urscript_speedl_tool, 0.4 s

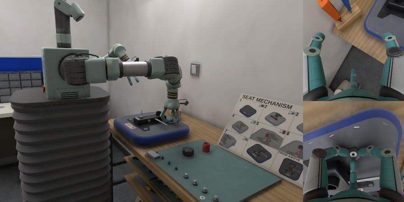R 127 420 1193, 0 100 1, -28 1 -96, 26, tips 0 -21 133, 19 11 133, -18 11 133. L -84 213 1503, 59 81 -4, -4 -1 -100, 142, tips 0 82 147, 71 -41 147, -71 -41 147. Base. Camera 479, 1 24 97, 100 -3 0

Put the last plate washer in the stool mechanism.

speedl(in_tool([0.083, 0.093, -0.112, 0.49, 0.25, 0.15]), a=5) # right
rq_move(203) # right
set_thumb([0.000, 0.000, 0.000]) # right
set_index([0.000, 0.000, 0.000]) # right
set_middle([0.000, 0.000, 0.000]) # right
speedl(in_tool([0.000, 0.000, 0.000, 0.00, 0.00, 0.00]), a=5) # left
rq_move(0) # left
set_thumb([0.000, 0.000, 0.000]) # left
set_index([0.000, 0.000, 0.000]) # left
set_middle([0.000, 0.000, 0.000]) # left
set_base([0.000, 0.000, 0.000])
